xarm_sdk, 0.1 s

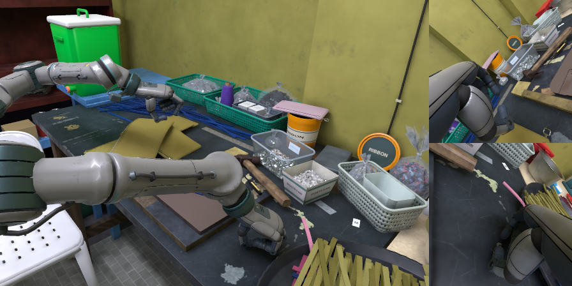R 725 -54 -2, -4 0 -100, 100 -9 -4, 3, tips 17 32 104, 18 64 105, 7 37 86, -9 31 79, -18 32 70. L 529 322 154, 36 9 -93, -93 -4 -37, 6, tips 17 -30 104, 18 -65 105, 6 -36 87, -9 -32 79, -18 -32 70. Camera 563 -543 511, 10 89 -45, 99 -10 2
right.set_servo_cartesian([725.0, -53.8, -1.9, -177.9, 0.3, 85.1])
right.set_gripper_position(28)
right.move_thumb(17.4, 32.4, 104.2)
right.move_index(17.9, 64.1, 105.5)
right.move_middle(6.7, 36.7, 86.5)
right.move_ring(-9.2, 31.3, 78.8)
right.move_little(-18.3, 31.9, 70.2)
left.set_servo_cartesian([528.9, 321.8, 154.3, -158.4, 4.2, -85.7])
left.set_gripper_position(52)
left.move_thumb(17.3, -30.2, 103.7)
left.move_index(17.8, -65.4, 105.2)
left.move_middle(6.4, -36.5, 86.5)
left.move_ring(-8.8, -31.6, 78.6)
left.move_little(-18.2, -32.0, 70.4)

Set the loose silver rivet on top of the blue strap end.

right.set_servo_cartesian([723.8, -54.4, -3.0, -177.8, 0.4, 85.0])
right.set_gripper_position(45)
right.move_thumb(17.4, 32.1, 104.3)
right.move_index(17.1, 67.3, 107.3)
right.move_middle(6.6, 36.7, 86.3)
right.move_ring(-9.2, 31.1, 78.1)
right.move_little(-18.0, 32.0, 70.8)
left.set_servo_cartesian([529.4, 321.5, 154.3, -158.4, 4.2, -85.7])
left.set_gripper_position(57)
left.move_thumb(17.4, -29.8, 103.8)
left.move_index(17.7, -65.1, 105.1)
left.move_middle(6.1, -35.8, 86.4)
left.move_ring(-8.9, -31.5, 78.2)
left.move_little(-18.3, -32.4, 70.1)
